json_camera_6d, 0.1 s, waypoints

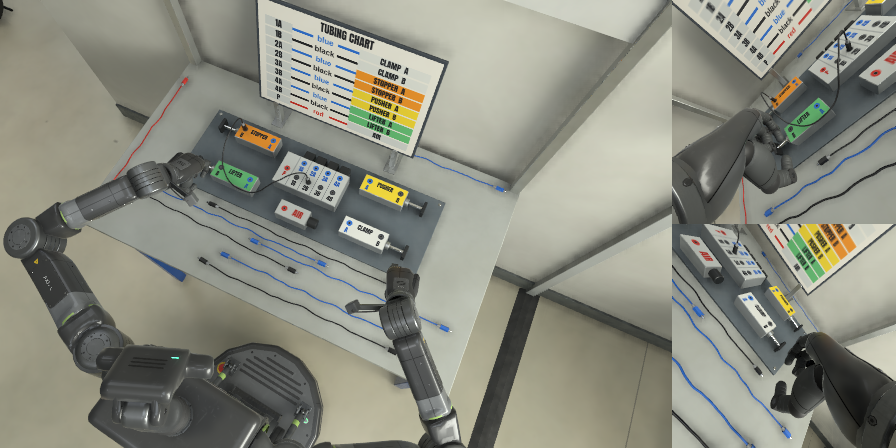R 145 167 1133, 8 37 93, 13 -93 35, 16, tips 17 25 107, 17 68 108, 6 43 74, -10 40 66, -21 39 59. L -379 -116 1242, -7 31 95, -50 81 -30, 12, tips 17 -28 106, 18 -66 108, 6 -44 74, -10 -40 66, -21 -40 59. Base. Camera 2094, 0 -36 -93
{"right": {"position": [0.145, 0.167, 1.133], "rotation": [-0.988, -0.089, 0.124, 0.128, -0.926, 0.354], "gripper": 0.016, "thumb": [0.017, 0.025, 0.107], "index": [0.017, 0.068, 0.108], "middle": [0.006, 0.043, 0.074], "ring": [-0.010, 0.040, 0.066], "little": [-0.021, 0.039, 0.059]}, "left": {"position": [-0.379, -0.116, 1.242], "rotation": [0.863, 0.496, -0.097, -0.500, 0.810, -0.305], "gripper": 0.012, "thumb": [0.017, -0.028, 0.106], "index": [0.018, -0.066, 0.108], "middle": [0.006, -0.044, 0.074], "ring": [-0.010, -0.040, 0.066], "little": [-0.021, -0.040, 0.059]}, "base": [0.000, 0.000, 0.000]}

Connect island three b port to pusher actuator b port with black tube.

{"right": {"position": [0.145, 0.168, 1.133], "rotation": [-0.988, -0.088, 0.124, 0.127, -0.927, 0.354], "gripper": 0.015, "thumb": [0.017, 0.025, 0.107], "index": [0.018, 0.069, 0.107], "middle": [0.006, 0.043, 0.074], "ring": [-0.010, 0.040, 0.066], "little": [-0.021, 0.039, 0.059]}, "left": {"position": [-0.380, -0.115, 1.241], "rotation": [0.863, 0.495, -0.107, -0.502, 0.811, -0.299], "gripper": 0.012, "thumb": [0.016, -0.027, 0.106], "index": [0.018, -0.066, 0.108], "middle": [0.006, -0.044, 0.074], "ring": [-0.010, -0.040, 0.066], "little": [-0.021, -0.040, 0.059]}, "base": [-0.045, -0.037, 0.029]}
